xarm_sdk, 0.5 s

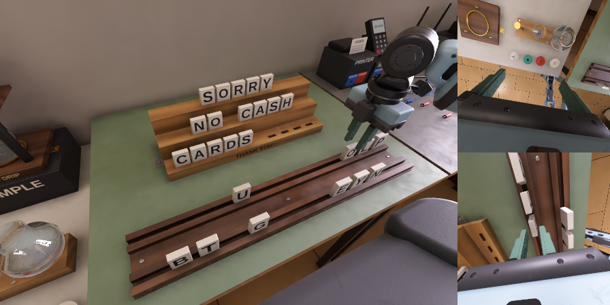R 412 -470 942, 0 1 -100, -100 1 0, 24. L 402 381 1117, 0 0 -100, 0 -100 0, 110. Base. Head -24 46. Camera 195 -33 1291, 63 -28 -72, -41 -91 0
right.set_servo_cartesian([411.7, -469.7, 942.4, -179.7, 0.4, -90.5])
right.set_gripper_position(188)
left.set_servo_cartesian([402.4, 381.2, 1117.1, -180.0, 0.0, 0.0])
left.set_gripper_position(850)
base.move(0.0, 0.0, 0.0)
head.move(-24.1, 46.1)

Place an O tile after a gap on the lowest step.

right.set_servo_cartesian([411.9, -469.7, 919.1, -179.8, 0.3, -90.5])
base.move(-0.1, 0.0, 0.0)
